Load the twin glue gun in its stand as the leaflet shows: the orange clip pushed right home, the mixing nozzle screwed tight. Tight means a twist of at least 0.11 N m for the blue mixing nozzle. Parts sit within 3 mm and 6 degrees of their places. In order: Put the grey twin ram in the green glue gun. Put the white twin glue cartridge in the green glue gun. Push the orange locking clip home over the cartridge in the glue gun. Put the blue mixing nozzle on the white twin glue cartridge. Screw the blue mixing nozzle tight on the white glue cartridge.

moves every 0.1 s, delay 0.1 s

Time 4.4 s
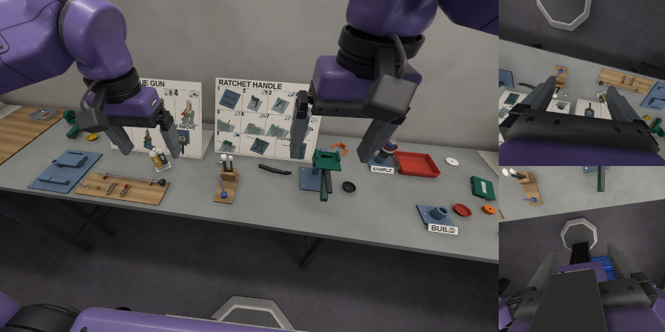C549 R534553305498600499599502490094e602518261 L452570319501600502400500507094e388531269

hold
B503500494
B511500480
B520499462
L503501504 B528499447
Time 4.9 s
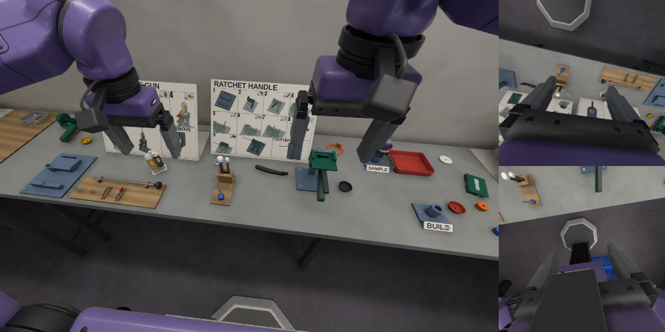C549 R534553305498600499599502490094e602518263 L452570320501600502400501507094e388531268

R503502504 B533498439
B534498438
B530498444
B523499458
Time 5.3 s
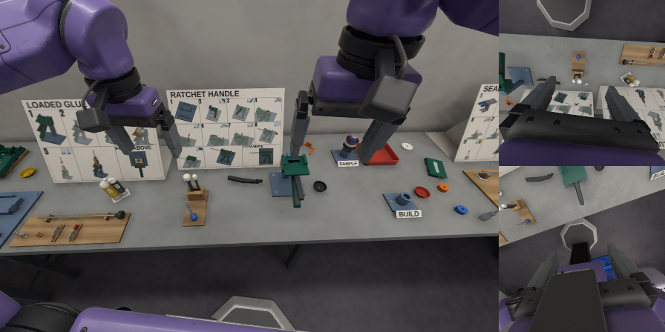C549 R534553304498600498599502490094e602518260 L452570319500600501400500507094e388531268

B513500476
L498499497
L497499497
hold
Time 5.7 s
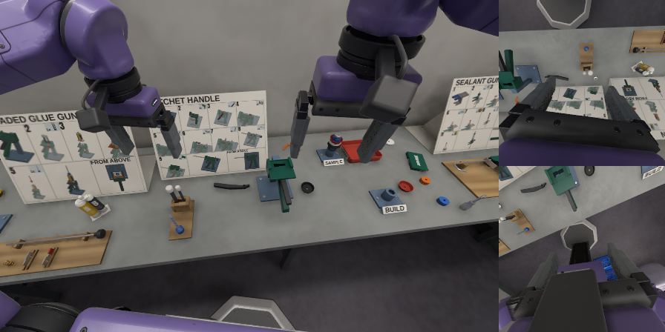C549 R534553305498600499599502490094e602518261 L452570319500600501400500507094e388531269

hold
hold
hold
hold
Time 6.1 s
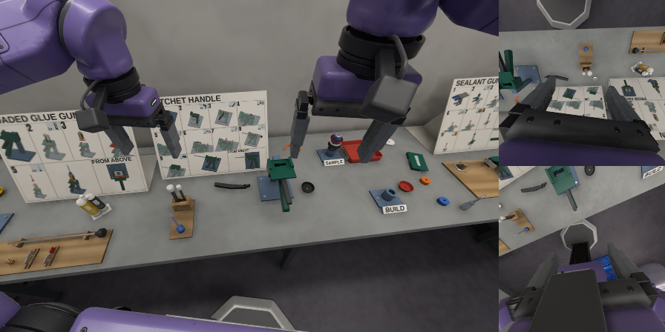C549 R534553305498600499599502490094e602518261 L452570319500600501400500507094e388531269

R499499499
L500500499
hold
hold
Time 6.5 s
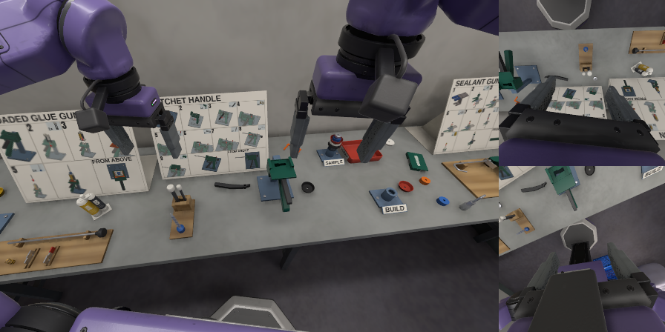C549 R534553305498600499599502490094e602518261 L452570319501600502400500507094e388531269

hold
L498507502500489500494e496509505
L495516505500476500485e493515508
L492526509500463500500
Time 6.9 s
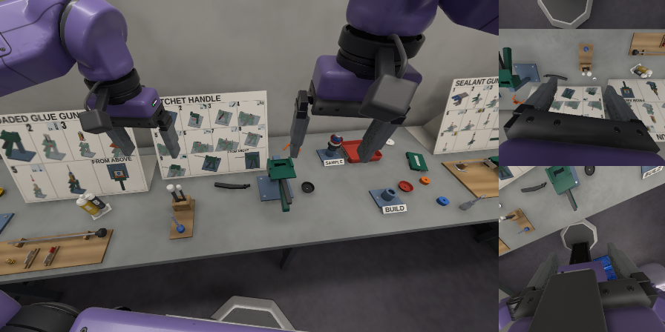C549 R534553305498600499599502490094e602518261 L452572320500600502400500495079e387533271

L490532511500456500491
L490535511500452500500
L491536510500450500491
L491535509500450500500
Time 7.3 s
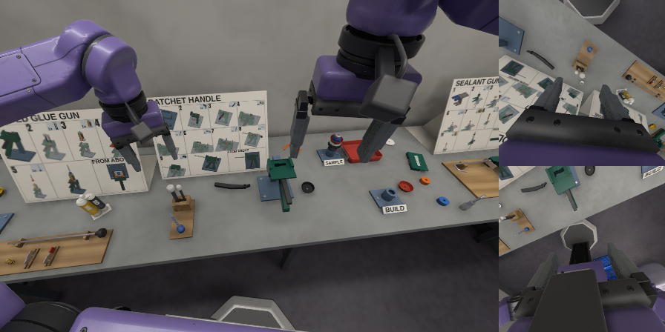C549 R534553305498600499599502490094e602518261 L450583324499600501415500447061e385538272

L491535509501450500492
L491535510501450500500
L492536510501450500492
L493535509500453500500
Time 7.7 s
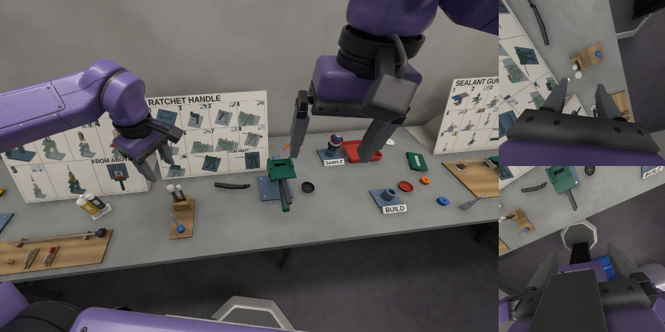C549 R534553305498600499599502490094e602518261 L447596330499600501463500407045e382544274

L494533508500459500500
L495527506500471500500
L497521503501483500500
L499514500501492500500
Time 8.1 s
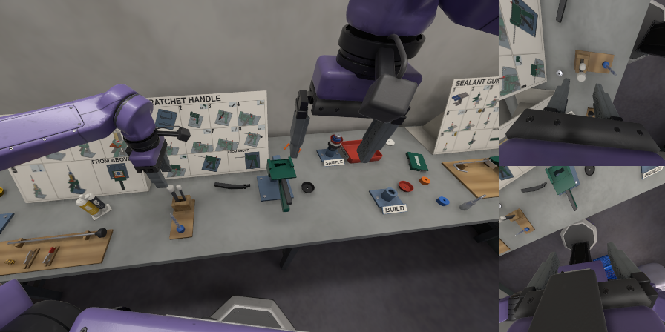C549 R534553305498600499599502490094e602518261 L445608333498600500510500400045e381548275

L500510499501497500503
L500506499
L500504500500500500496
hold
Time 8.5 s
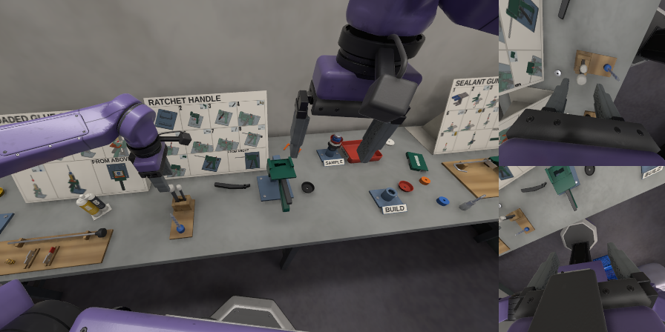C549 R534553305498600499599502490094e602518261 L445611333498600500514501401048e381550276

L501501500
L501501500
hold
L500500500
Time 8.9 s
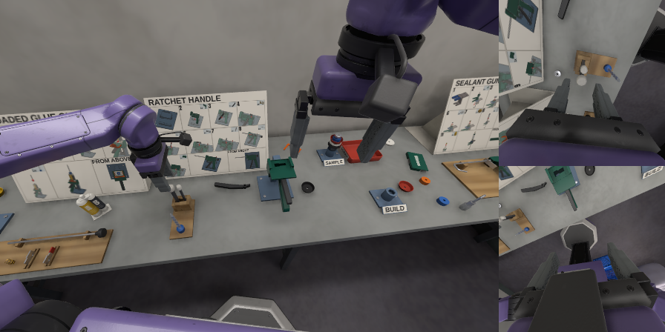C549 R534553305498600499599502490094e602518261 L445612334498600500514500401044e381550276

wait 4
L500507500500500500496
L499514500500501500493
L499517500
L500515500
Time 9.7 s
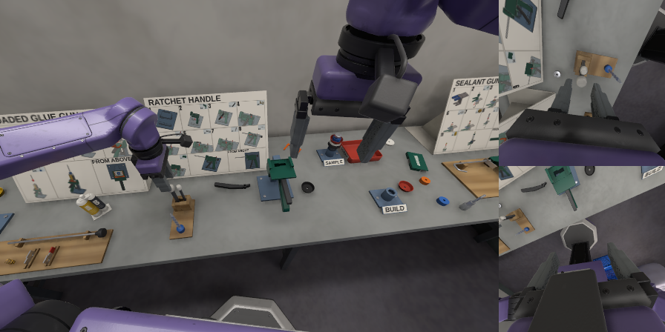C549 R534553305498600499599502490094e602518261 L445614334498600500514500401037e381551276

L500512500
L500509500
L500505500
L500502500500500500503
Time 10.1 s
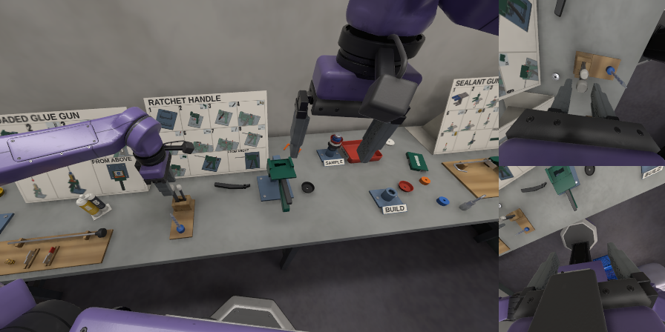C549 R534553305498600499599502490094e602518261 L444619334498600500513500401037e381552277

hold
L500500500500500500460
hold
hold
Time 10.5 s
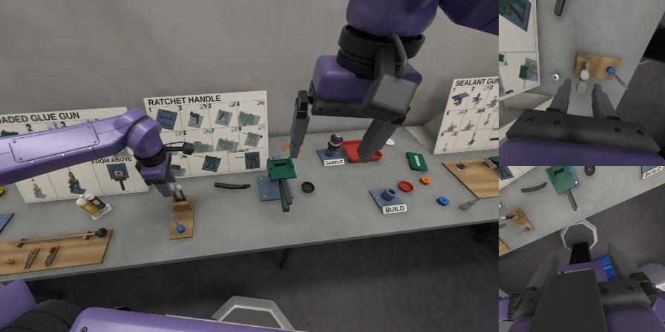C549 R534553305498600499599502490094e602518261 L444620334498600500513500401029e381552277

hold
L501498500
L501489500
L501478500
L501467501
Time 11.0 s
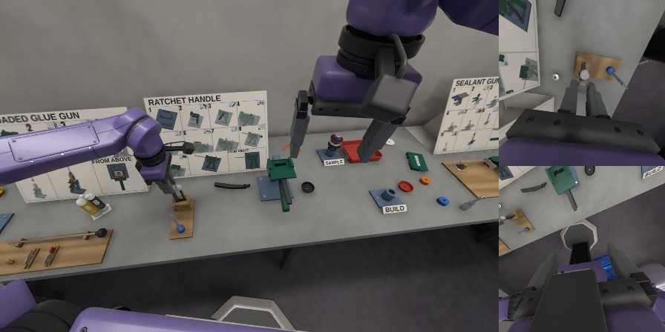C549 R534553305498600499599502490094e602518261 L445619334498600500513500401020e381552277

L501461501
L500462500
L500469500
L500482500
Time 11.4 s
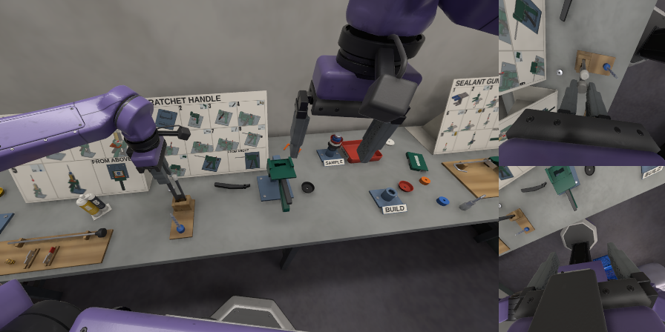C549 R534553305498600499599502490094e602518261 L445606334498600500513501401020e381548275

hold
hold
L500500500
hold
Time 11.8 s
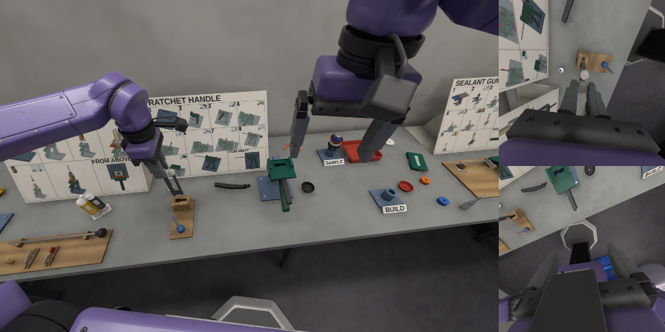C549 R534553305498600499599502490094e602518261 L445601334498600500513500401020e382546275

L502499500
L514494502
L529488505
L547482509
L559478512
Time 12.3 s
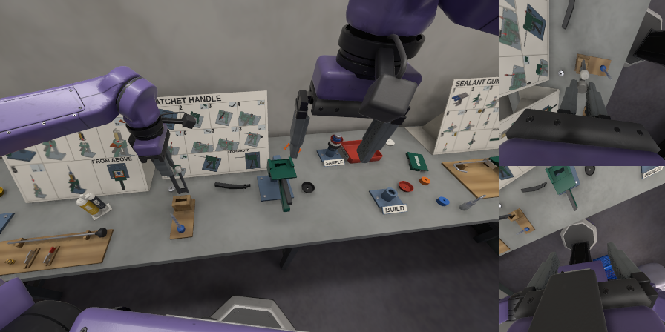C549 R534553305498600499599502490094e602518261 L451599335498600500513500401020e385544278

L567476514e547478535
L570476514
L571475514
L571474515
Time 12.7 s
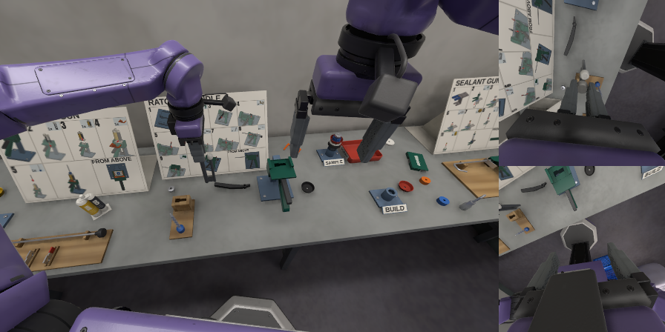C549 R534553305498600499599502490094e602518261 L475590340497600500514500401020e402535290

L571473515
L571473515
L570474515
L569476514
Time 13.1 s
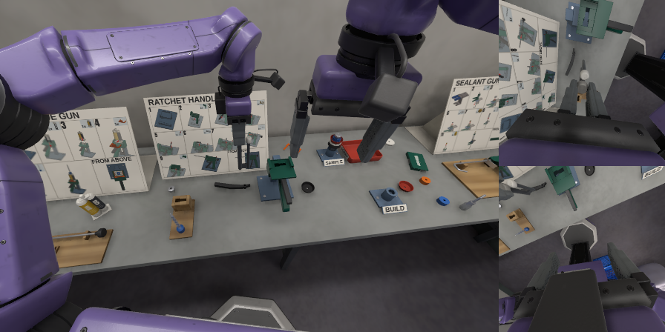C549 R534553305498600499599502490094e602518261 L501580346497600499513500401020e425529299

L565484513
L557495511
L538509507
L517519504
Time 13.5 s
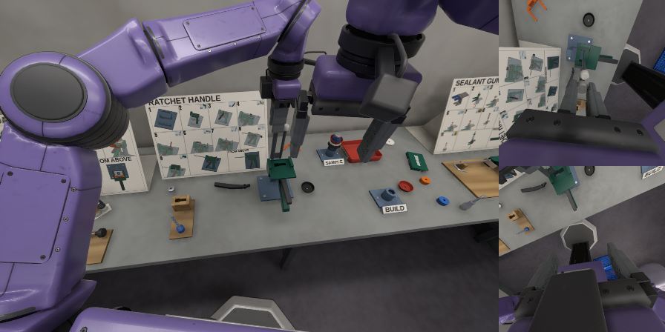C549 R534553305498600499599502490094e601518261 L523575350497600499513500401020e451530301

L503520502
L498515501
L499508501
L500504500
